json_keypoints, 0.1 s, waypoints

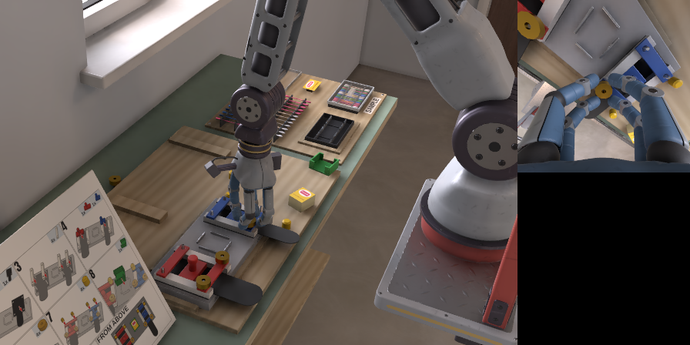R 648 13 75, 0 0 -100, 72 -70 0, 11, tips 18 -13 147, 18 14 146, -18 13 147, -18 -13 147. Camera 245 1003 899, 30 -77 -56, -91 -40 6
{"arm": {"points": [647.3, 12.2, 194.8, 636.5, 23.5, 74.8, 658.6, 1.9, 74.7], "thumb": [18.4, -13.0, 146.7], "index": [18.4, 13.9, 146.3], "middle": [-18.4, 13.4, 146.7], "ring": [-18.4, -13.4, 146.6]}}

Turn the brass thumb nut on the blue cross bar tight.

{"arm": {"points": [647.6, 12.0, 194.2, 632.4, 16.3, 74.3, 662.7, 9.1, 74.2], "thumb": [18.7, -13.7, 146.4], "index": [18.4, 14.5, 146.7], "middle": [-18.4, 13.5, 146.7], "ring": [-18.4, -13.8, 146.8]}}
